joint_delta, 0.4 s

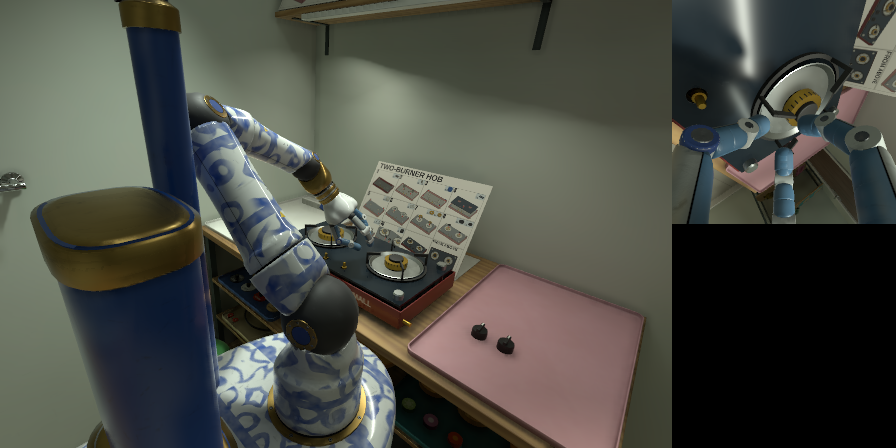R joints -109 43 -77 113 5 50 80, 419 213 146, 45 -44 -78, 56 -54 62, 29, tips 0 -23 147, 20 11 146, -20 11 147. Torso joints 478. Base. Camera -220 -291 527, 67 64 -38, 70 -71 4

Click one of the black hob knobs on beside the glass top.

R493462466508487509486518t500491500i508505500m492505500
